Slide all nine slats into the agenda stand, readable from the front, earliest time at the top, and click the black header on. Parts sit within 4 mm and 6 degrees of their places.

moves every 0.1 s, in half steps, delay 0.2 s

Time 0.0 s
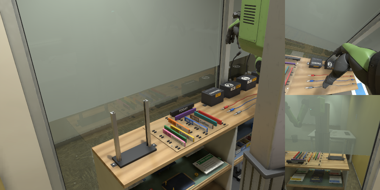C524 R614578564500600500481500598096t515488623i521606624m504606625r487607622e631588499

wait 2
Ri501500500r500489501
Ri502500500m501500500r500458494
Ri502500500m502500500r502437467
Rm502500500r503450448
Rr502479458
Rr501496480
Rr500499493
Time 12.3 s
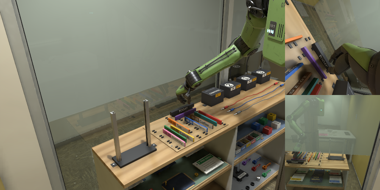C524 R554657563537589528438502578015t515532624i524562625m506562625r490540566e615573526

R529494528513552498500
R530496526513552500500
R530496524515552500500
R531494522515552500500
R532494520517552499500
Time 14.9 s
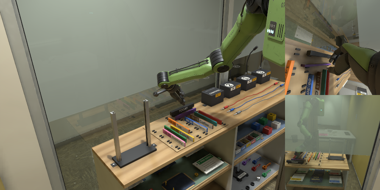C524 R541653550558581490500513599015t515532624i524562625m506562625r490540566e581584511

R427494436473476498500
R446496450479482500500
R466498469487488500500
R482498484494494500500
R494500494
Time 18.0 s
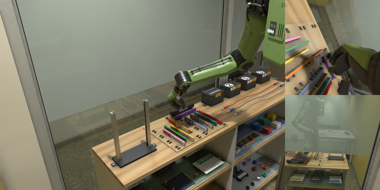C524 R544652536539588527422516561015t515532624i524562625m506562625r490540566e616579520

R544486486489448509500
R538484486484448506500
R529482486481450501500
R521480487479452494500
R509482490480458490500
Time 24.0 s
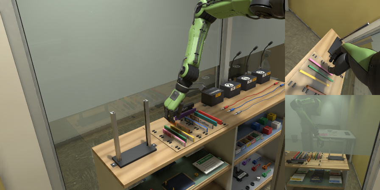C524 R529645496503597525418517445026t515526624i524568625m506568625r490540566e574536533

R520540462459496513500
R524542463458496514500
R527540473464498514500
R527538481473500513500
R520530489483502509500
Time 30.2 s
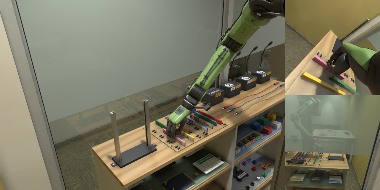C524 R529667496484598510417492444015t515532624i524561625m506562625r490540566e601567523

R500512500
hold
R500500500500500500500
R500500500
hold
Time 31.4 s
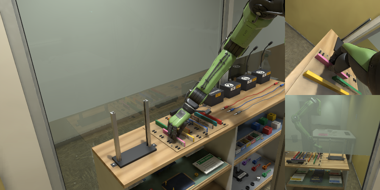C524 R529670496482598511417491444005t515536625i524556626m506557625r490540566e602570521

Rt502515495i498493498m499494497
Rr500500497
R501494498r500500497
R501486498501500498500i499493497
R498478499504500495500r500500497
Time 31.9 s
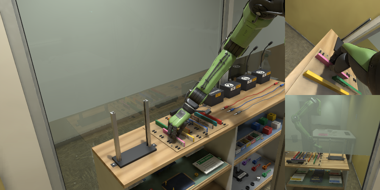C524 R529670496482598511417491444003t515538624i523556626m506557625r490540562e602569521

R498472499504500495500
R498466499504500493500r500501497
R499464498502500492500
R499468498502500492500
R500474500504500495500t501513495r500501498
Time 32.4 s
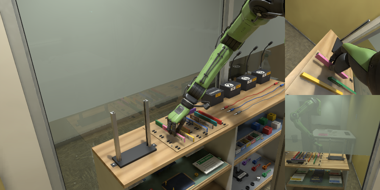C524 R529662496487598514417497444003t515538624i524556625m506557625r490541558e598561527

R500484500503500497500
hold
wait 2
Rr500498501
hold
hold
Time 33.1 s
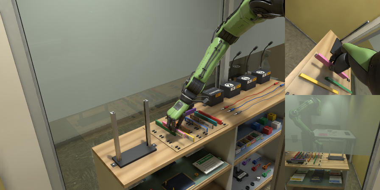C524 R529659496490598516417500444003t515538624i524556625m506557625r490540557e595557529

Rr500499501
Rr500499501
Rr500499501
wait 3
R484490510499494502500
R466480523501486504500
R442464541502474507500
R425448548502466507500
R414436549505460506500
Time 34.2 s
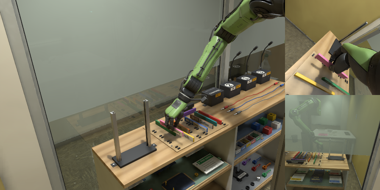C524 R522655500486598515423498436003t515538624i524556625m506557625r490539558e588551531

R414430541507458504500
R418422529508456502500
R420416515508454502500
R425414500508452500500
R427410486509450498500
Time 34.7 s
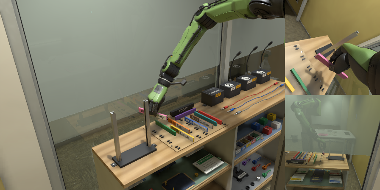C524 R502638510478597513450500414003t515538624i524556625m506557625r490539558e564531529

R433410471507450498500
R444412458503450497500
R456416447502450494500
R464416439500450494500
R474414434496450493500
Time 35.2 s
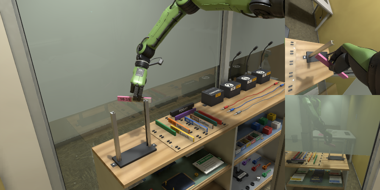C524 R484615503475597507493505400003t515538624i524556625m506557625r490539558e544514517

R485412431492450493500
R498410432490450493500
R507408437488452492500
R512414447486458492500
R517430459486468492500
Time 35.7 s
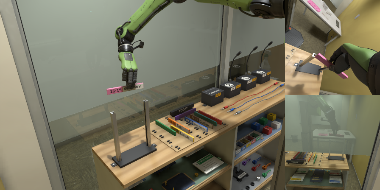C524 R480592485481598491538499408003t515538624i524556625m506557625r490539558e533503505

R513460477491482495500
R507484492
hold
hold
hold
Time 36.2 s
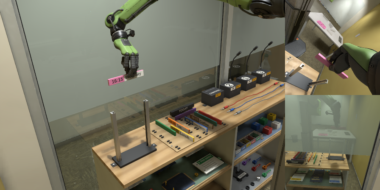C524 R482580477488597480555490417003t515538624i524556625m506557625r490539558e532499502

hold
R500504500
R500514500e500516500
R500530500e500532500
R500546500e500544500
R500554500e498548499
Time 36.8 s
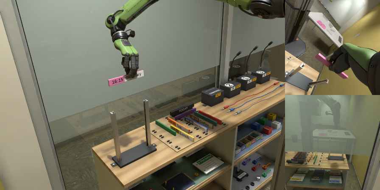C524 R483582477488597481555490417003t515538624i524556625m506557625r490539558e532502502

R500556500e498548499
R500550500e498546499
R498546499e500546500
R498544499e500544500
R498544499e500544500
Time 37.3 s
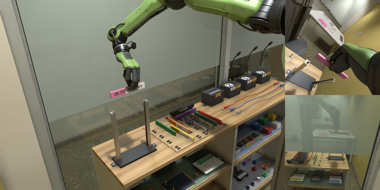C524 R483596478488597481555491417003t515538624i524556625m506557625r490539558e532515502

R500538500e501544498
R500524500e501532498
hold
hold
hold
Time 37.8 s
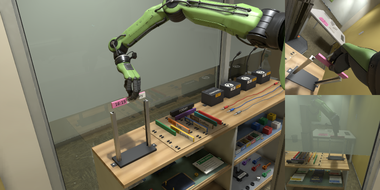C524 R482605478488597480555490417003t515538624i524556625m506557625r490539558e532524502

hold
hold
R501504498
R501508496502500501500
R503514497
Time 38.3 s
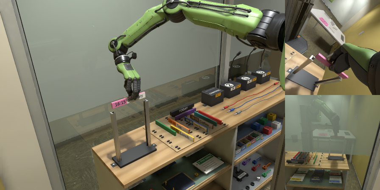C524 R482605478488597481555490417003t515538624i524556625m506557625r490539558e532524502

R502516499504500501500
R500518500
R501518498503500503500
R501518498503498503500
R501518498503498503500
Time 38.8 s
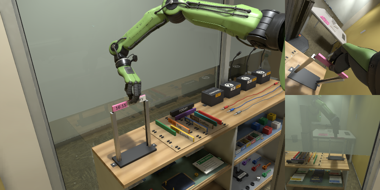C524 R483609477487598483555493417003t515538624i524556625m506557625r490539558e532524501

R501512498
R500506500
R500502500
R500502500500500500500
hold
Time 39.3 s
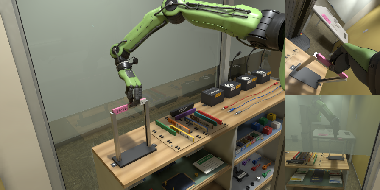C524 R483612477485598485556495417003t515538624i524556625m506557625r490539558e531525501

hold
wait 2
R501508498e500510500
R501520498e500522500
R498530499e500532500
R498538499e500540500
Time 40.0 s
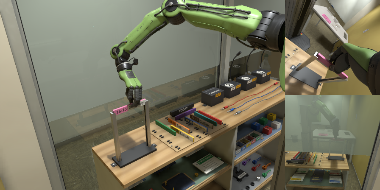C524 R483614477486598485556495417003t514538624i524556625m506556625r490539558e531527501

R500548500e500546500
R500556500e500548500
R500560500e500548500
R498552499e500546500
R498548499e500546500
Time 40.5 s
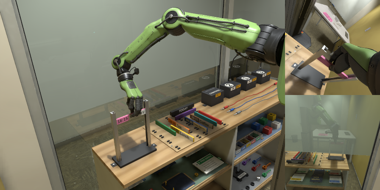C524 R483627477485598485556496417003t514538624i524556625m506556625r490539558e531539501

R498546499e500546500
R498548499e500546500
R498546499e500546500
R498546499e500546500
R498548499e500546500
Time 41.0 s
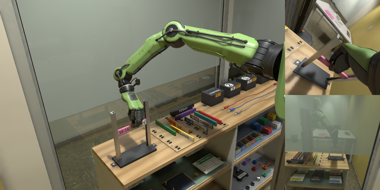C524 R483640477485598485556496417003t514538624i524556625m506556625r490539558e531552501

R498548499e500546500
R499546498e500546500
R498546499e500546500
R498548499e500546500
R498550499e500546500
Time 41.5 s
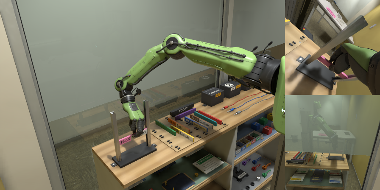C524 R483652477485598485556496417003t514538624i524556625m506556625r490539558e531564501

R498548499e500546500
R498546499e500546500
R498544499e500544500
R498538499e500544500
R498528499e500536500
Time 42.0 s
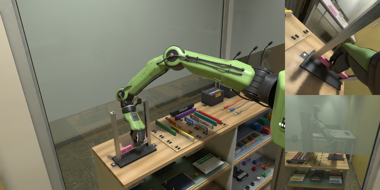C524 R483665477485598485556496417003t514538624i524556625m506556625r490539558e531577501

R501518498e500522500
hold
hold
hold
hold
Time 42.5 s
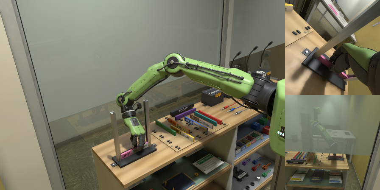C524 R483669477486598485556495417003t514538624i524556625m506556625r490539558e531582501

Rt501510496i499495498m500496498r500499501
Rt500503499i500498499m500499499r500499500
Rt500499500i500501500m500501500r500501500
Rt500498500i500502500m500502500r500501499
Rt500497500i500504500m500503500
Rm500503500
R500500500t500498500r500500501
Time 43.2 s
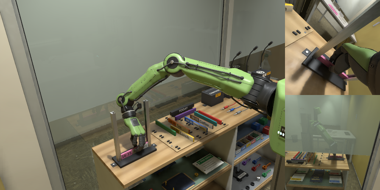C524 R483669477486598485556495417008t514535624i524558625m506559625r490539558e531582501

Rt501498500i500502500r500500505
Rm500501500r500500505
R500494500r500500505
R500486500497500497500r500501504
R500476500495500496500
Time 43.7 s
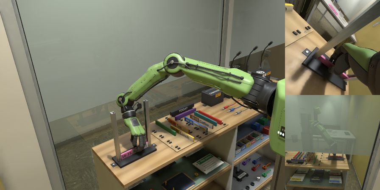C524 R483669477486598485556495417014t515532624i524561625m506561625r490539563e531582501

R499470502495500496500r500501502
R499472502495500496500
R500478500
R500486500
hold
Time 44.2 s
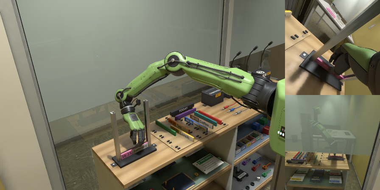C524 R483662477489597481556490417014t515532624i524561625m506561625r490540566e532581502

hold
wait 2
R502494499e501494502
R501486498e501484502
R500476500500500500500e502478501
R502470501e500472500
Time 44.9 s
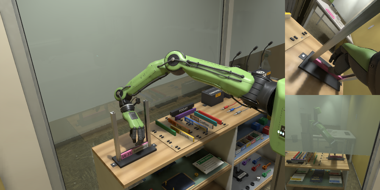C524 R483660477489597480556490417014t515532624i524561625m506561625r490540566e532579502

R500462500e502462501
R502456499e502458501
R502448499e502454501
R502442501e502452501
R500446500e500452500
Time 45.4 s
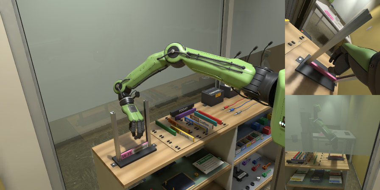C524 R483649477489597480556489418014t515532624i524561625m506561625r490540566e532569502

R501450498e500454500
R502452499e500454500
R502452501e502454501
R502454501e500456500
R502454499e500454500
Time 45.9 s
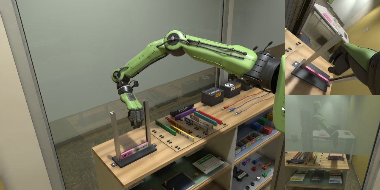C524 R482636477489597480556489418014t515532624i524561625m506561625r490540566e532556501

R502454499e500454500
R502452501e502454501
R502452501e502454501
R502452501e502454501
R502452499e500454500
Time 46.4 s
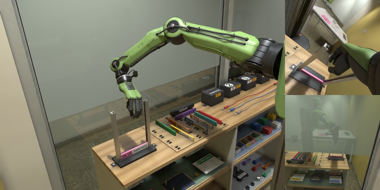C524 R483624477489597480556489418014t515532624i524561625m506561625r490540566e532544502

R502452499e500454500
R502450499e500454500
R502450501e500454500
R502452501e500454500
R502454501e500454500
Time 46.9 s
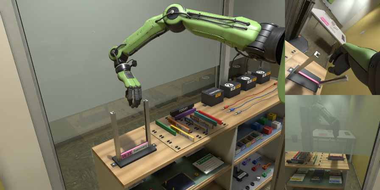C524 R483611477490597480556489418014t515532624i524561625m506561625r490540566e532531502

R502452499e500454500
R502452499e500454500
R502452499e500454500
R502454501e500454500
R502452501e500454500
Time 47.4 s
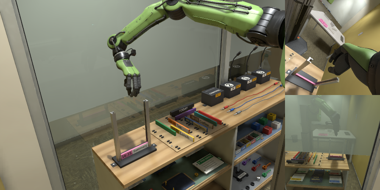C524 R483598477489597480556489418014t515532624i524561625m506561625r490540566e532519502

R500452500e500454500
R501452498e500454500
R502452499e500454500
R502454499e500456500
R502462501e499456502
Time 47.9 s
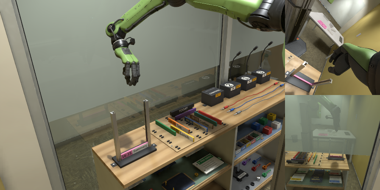C524 R483586477489597480556489418014t515532624i524561625m506561625r490540566e532506501

R502470501e499464502
R502478501e499476502
R500486500e500486500
hold
hold
